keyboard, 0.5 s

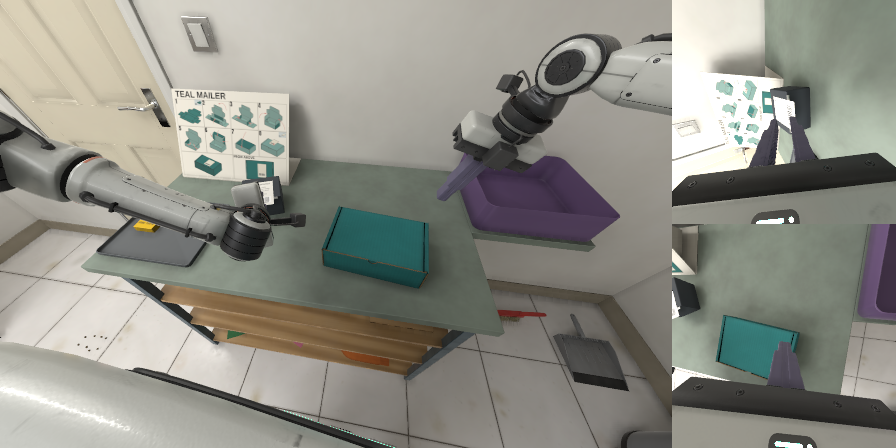R 238 315 386, -22 95 22, 95 26 -18, 0. L -198 386 441, -23 47 85, 16 88 -45, 22. Base. Head 14 47. Camera 512, 0 73 68, 100 0 0

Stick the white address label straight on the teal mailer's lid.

R> d6 r3 s5 L> a7 f27 s1 i10 e2 j4
